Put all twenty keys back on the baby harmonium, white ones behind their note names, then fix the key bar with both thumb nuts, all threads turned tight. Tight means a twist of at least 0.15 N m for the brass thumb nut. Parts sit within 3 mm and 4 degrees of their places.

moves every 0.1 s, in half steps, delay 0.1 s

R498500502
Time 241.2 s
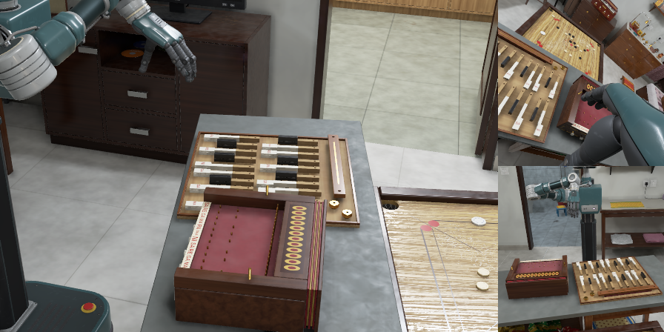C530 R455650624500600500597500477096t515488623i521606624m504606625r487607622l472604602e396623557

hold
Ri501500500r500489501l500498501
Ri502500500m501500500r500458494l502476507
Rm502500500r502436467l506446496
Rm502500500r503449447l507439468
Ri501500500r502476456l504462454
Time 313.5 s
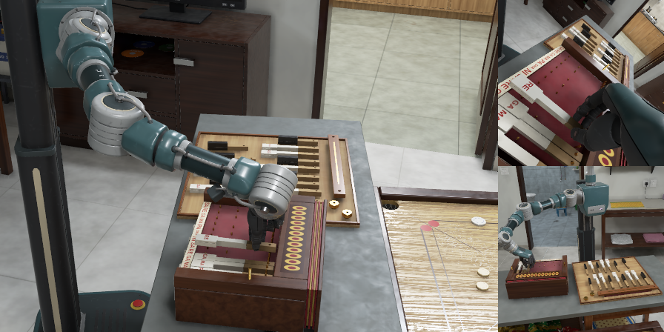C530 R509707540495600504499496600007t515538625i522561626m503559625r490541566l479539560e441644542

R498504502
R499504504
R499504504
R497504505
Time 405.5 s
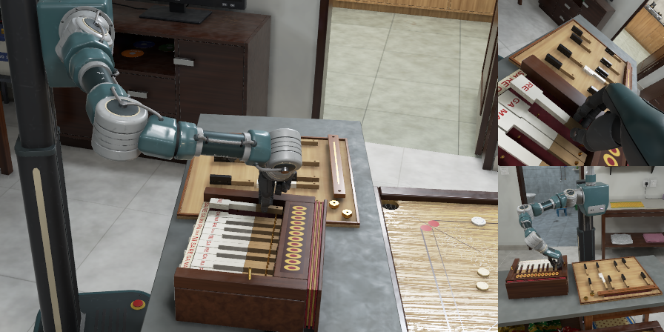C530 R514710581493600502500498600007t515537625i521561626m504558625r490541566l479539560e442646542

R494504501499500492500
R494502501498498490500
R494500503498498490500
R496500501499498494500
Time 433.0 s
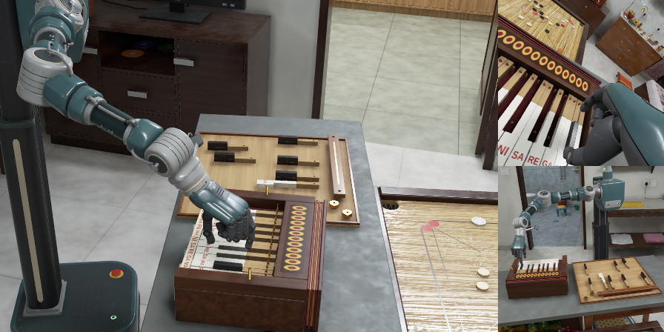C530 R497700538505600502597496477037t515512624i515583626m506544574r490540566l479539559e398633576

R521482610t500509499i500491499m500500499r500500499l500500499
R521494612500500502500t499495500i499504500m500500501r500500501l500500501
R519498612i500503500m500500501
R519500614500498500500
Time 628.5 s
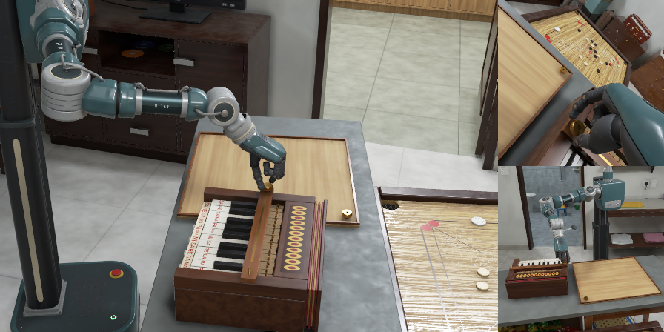C530 R515703595501600501600499509001t502535624i527557624m506545570r490542562l479541556e409644579

hold
Rt509508498i496496498
Rt509508498
Rt509508497i495496497
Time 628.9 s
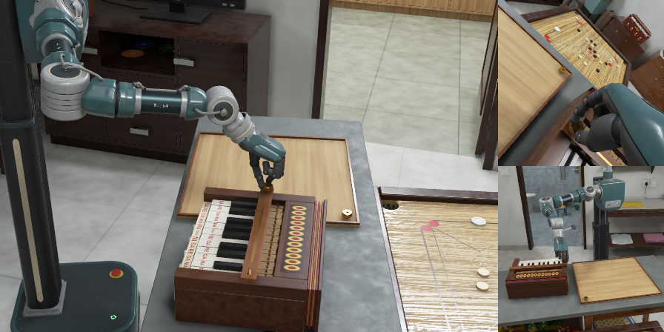C530 R514703595501600501600499509000t507536624i524555624m506545570r490542562l479541556e409644579

Rt510509496
Rt510509496i496495497
Ri496494497
Rt507508497i497493498
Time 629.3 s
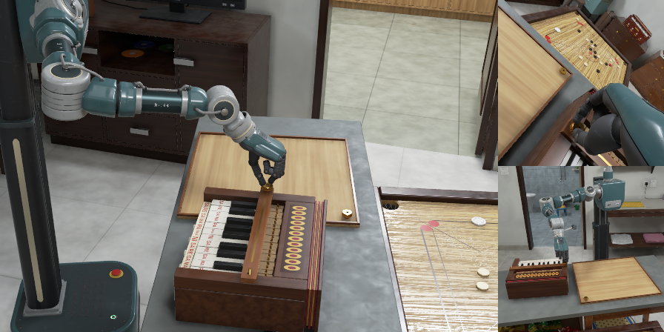C530 R515703595501600501600499509000t513537623i520559624m506545570r490542562l479541556e409644579

Rt501495501i496505501
Rt501492501i498508501
Rt500490501i499510501
Rt497492501i502507501
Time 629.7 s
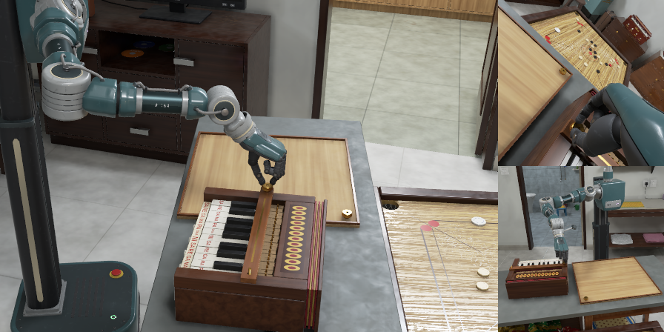C530 R515703595501600501600499509007t516533624i515564625m506545570r490542562l479541556e409644579

Rt491498500i507501500
Rt487503500i512496500
Rt486507500i512494500
Rt493508500i507493500
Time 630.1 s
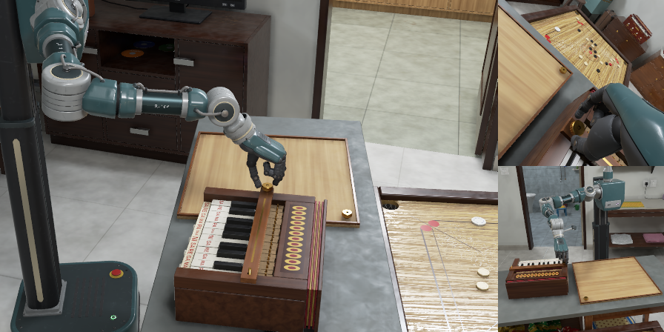C530 R515703595501600501600499509011t506529624i525566625m506545570r490542562l479541556e409644579

Rt501510499i500491498
Rt509512498i495488497
Rt510514498i494488497
Rt511509499i496494498
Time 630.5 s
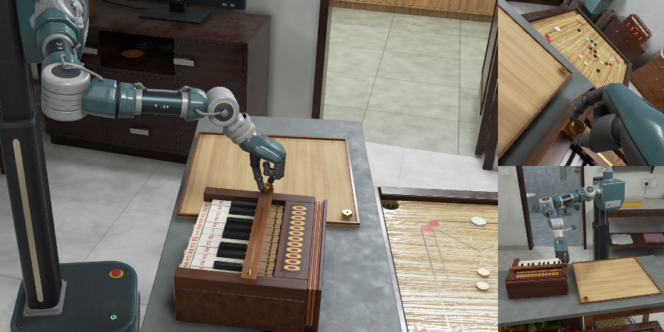C530 R514703595501600501600499509000t503536624i527556624m506545570r490542562l479541556e409644579

hold
Rt509507498i496496498
Rt510508497i496496498
Rt510508496i495496497
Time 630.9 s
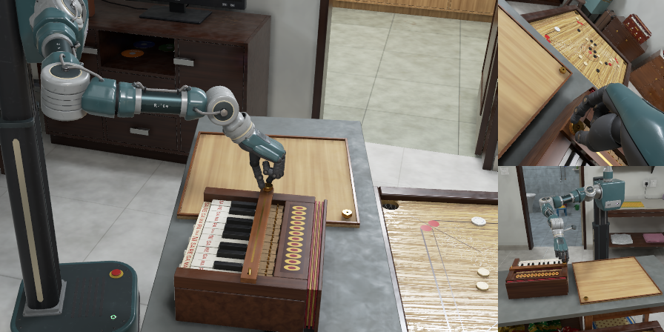C530 R514703595501600501600499509000t507536624i524556624m506545570r490542562l479541556e409644579

Rt510509496
Rt509508497i496494498
Ri497494498
R498504500
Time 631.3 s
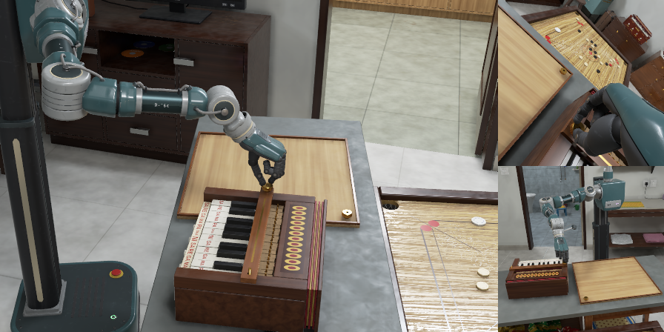C530 R515703595501600501600499509000t513537623i519559624m506545570r490542562l479541556e409644579

Rt502493501i497507501
Rt501490501i497510501
Rt499491501i499510501
Rt494495500i505505500
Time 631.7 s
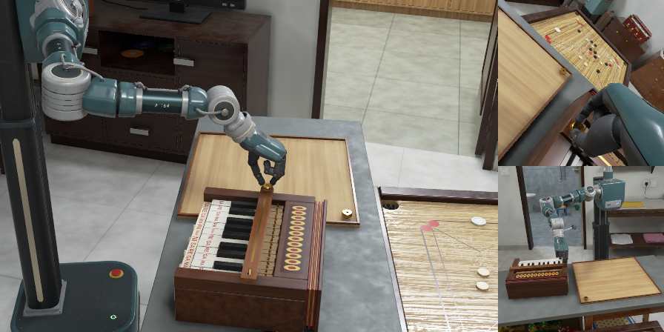C530 R515703595501600501600499509010t516531624i515566625m506545570r490542562l479541556e409644579

Rt489501500i511499500
Rt486505500i513494500
Rt490507500i509493500
Rt498509500i503492499
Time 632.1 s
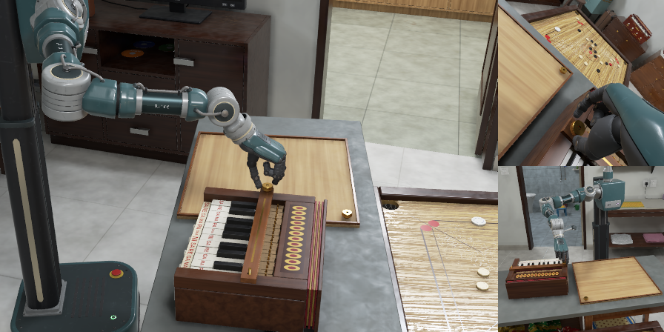C530 R515703595501600501600499509009t503531624i528565626m506545570r490542562l479541556e409644579

Rt506511499i496489498
Rt510513498i494487496
Rt511510499i495492498
hold
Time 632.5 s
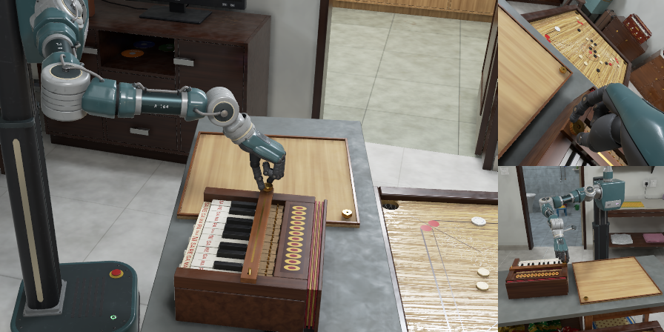C530 R514703595501600501600499509000t504537624i526555624m506545570r490542562l479541556e409644579

Rt510508498i497497498
Rt510508497i496497498
Rt511508497i496497498
Rt511509497i495496498
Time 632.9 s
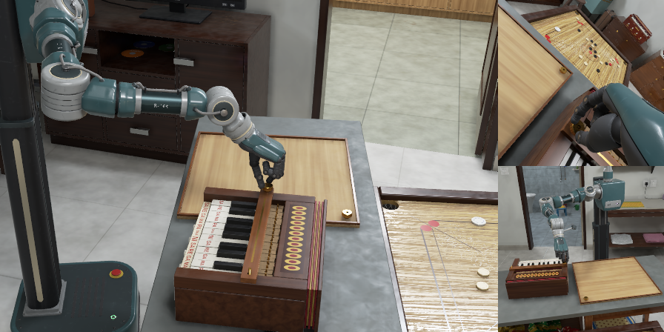C530 R514703595501600501600499509000t506536624i523556624m506545570r490542562l479541556e409644579

Rt511509497i496495498
Rt510509497i496494498
Rt508507497
Rt505505498i498495498
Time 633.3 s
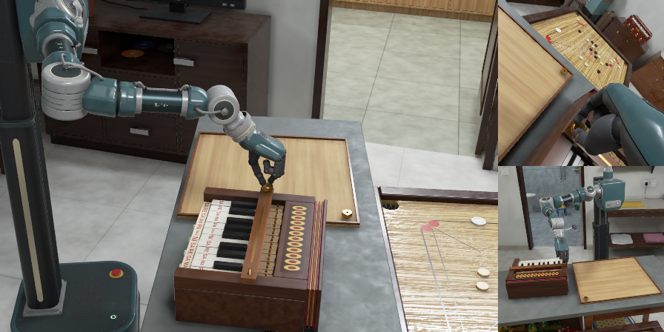C530 R515703596501600501600499510000t511538623i518557624m506545570r490542562l479541556e409644579

Rt505499500i498503500
Rt505491501i497510501
Rt505490501i498511501
hold
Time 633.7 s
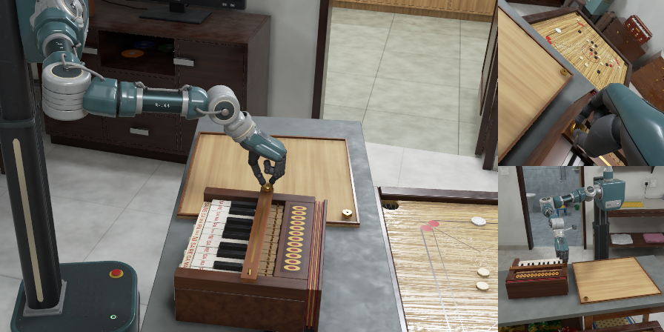C530 R515703595501600501600499509003t514536622i516563625m506545570r490542562l479541556e409644579

hold
hold
hold
Rm500500501
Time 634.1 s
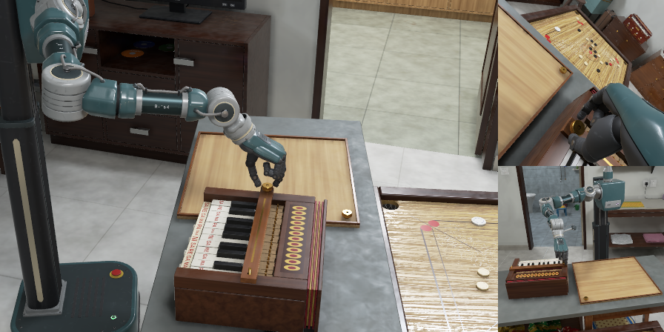C530 R515703595501600501600499509015t516527623i515568625m506545570r490542562l479541556e409644579

Rt499499501i499499500m500500502r500499503l500499502
Rr500498504l500498503
Ri500499500m500500502
R498500498
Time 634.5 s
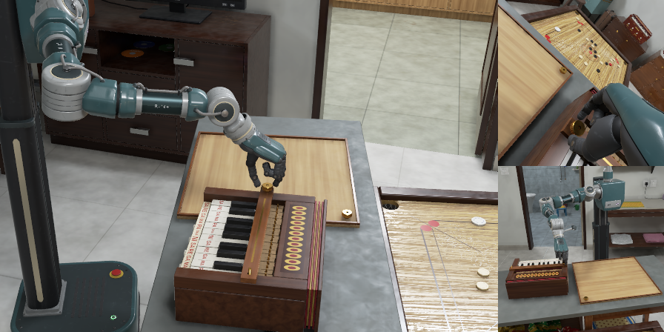C530 R515703595501600501600499509015t515526624i515568625m506545571r490540566l479539559e409644579

R499502494
Rm500499501
R498500500
Rm500499501
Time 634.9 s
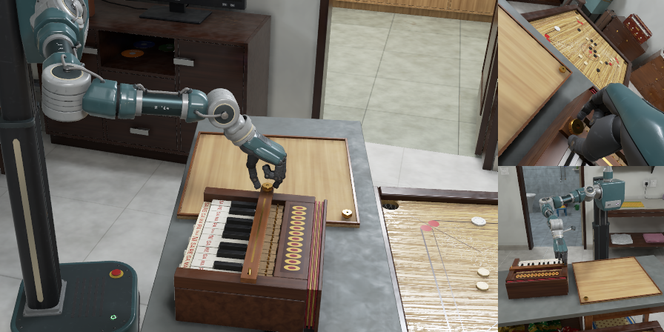C530 R515704594501600501600499509015t515526624i515568625m507544573r490540566l479539559e409644579

Rm500499501
Rt500503500i499498500
Rt500505500i500496500m500500501
Rt500505500i500496500
Rt500505500i501500500
Rt500501500i500499500
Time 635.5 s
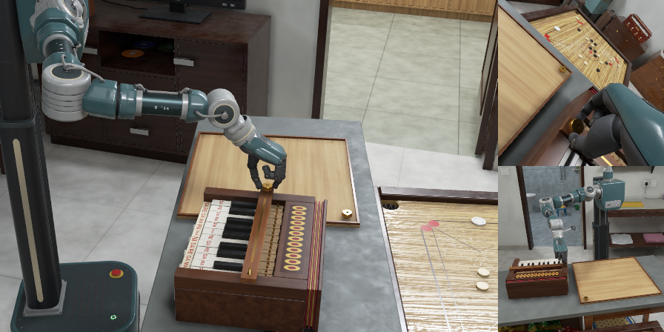C530 R515704594501600501600499509010t515530625i515567626m507544574r490540566l479539559e409644579

Rt501512496i502487496m500500499r500500499l500500499
Rt503524491i504474491m500500497r500500497l501500498
Rt504532486i506467485l501500497
Rm500500497r500500497
Rt504531486m500500497r500500497l501500497
Rm500500497
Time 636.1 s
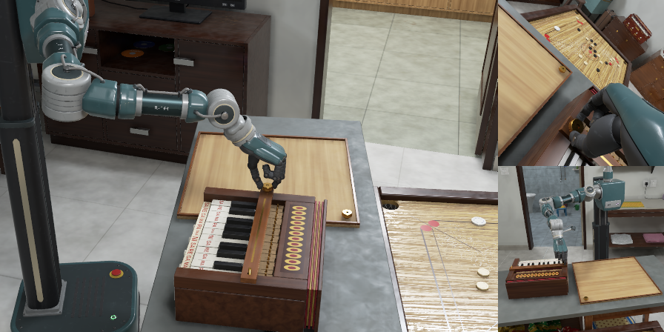C530 R515704594501600501600499509007t515532624i515564625m507544571r491540562l479539556e409644579

Rm500500497r500500497l500501498
Rm500500497r500500497l500500498
R498498502500502500500
R498498502500518500500m500500497r499501498l500501498
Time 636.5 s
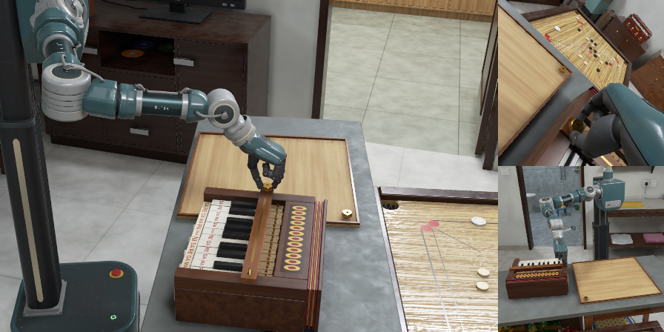C530 R515704594501600501600499509006t515533624i515564625m507544567r491540559l479539553e409644579

R498498502500534500500
R496498501500544498500m500500497r499501499
R498498500500546498500
R498498498500546500500t509531486i506469486m500501498r500501499l500501499
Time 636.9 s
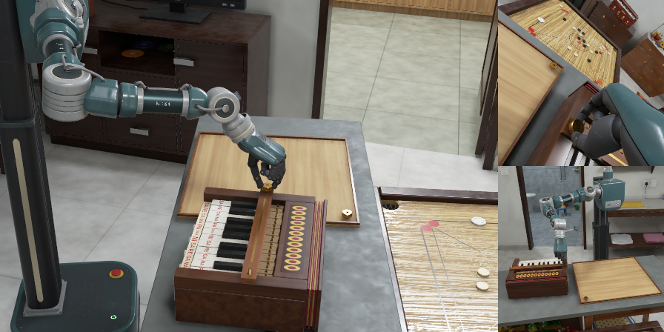C530 R515704594501600501599499485006t511533624i515564625m507544564r490541557l479541552e410645579

R496498499500544500500
R496498499500542500500
R496500501500540500500t511531486r500501499
R494508503500538502500t507525489i505474488
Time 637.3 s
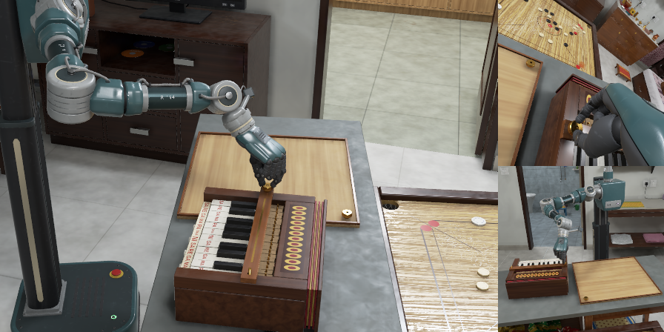C530 R515703594502600501589499455000t511537622i516560624m507545562r490541557l478541551e412647580

R494508503500534502500
R494508501498526502500
R492508501498516502500t509526488i505474487r500501500
R490508502500512502500
